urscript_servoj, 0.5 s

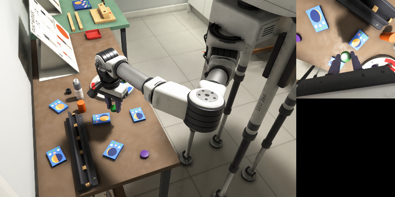R joints -41 101 89 122 80 86 70, 625 -142 846, 0 0 -100, 50 -87 0, 31. Torso joints 544. Base. Camera 870 481 1534, -39 -60 -70, -84 54 1
servoj([-0.7173, 1.7547, 1.5482, 2.1223, 1.4044, 1.4925, 1.2193])
rq_move(184)
set_torso([0.544])
set_base([0.000, 0.000, 0.0000])

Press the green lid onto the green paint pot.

servoj([-0.4561, 1.7759, 1.5404, 2.1781, 1.3848, 1.4761, 0.9039])
rq_move(209)
set_torso([0.543])
